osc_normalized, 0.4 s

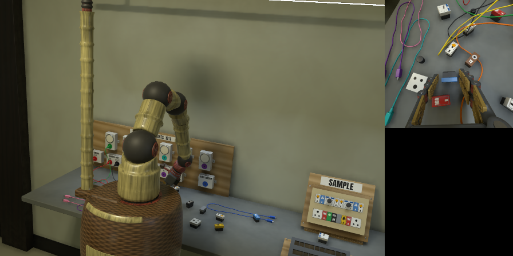R 594 176 34, -9 49 -87, 98 18 -1, 57. Base. Camera -1087 -596 968, 91 32 -27, 35 -93 8

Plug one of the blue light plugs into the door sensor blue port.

[0.005, -0.012, -0.001, 0.175, 0.035, -0.010, 0.14, 0.000, 0.000, 0.000]
